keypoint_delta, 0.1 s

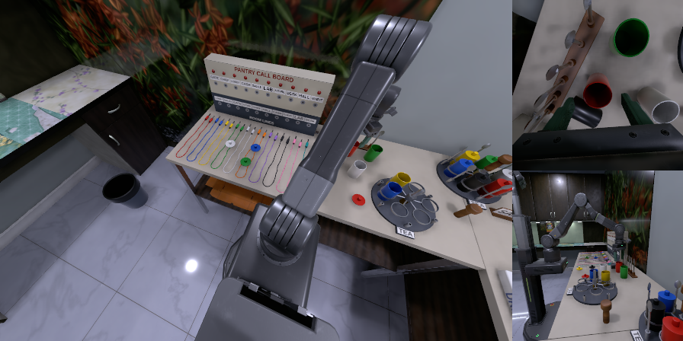R 483 590 592, 0 100 1, 24 0 -97, 76. Base. Camera 699, 0 82 57, 100 0 0

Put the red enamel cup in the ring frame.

R500531500 B500500500
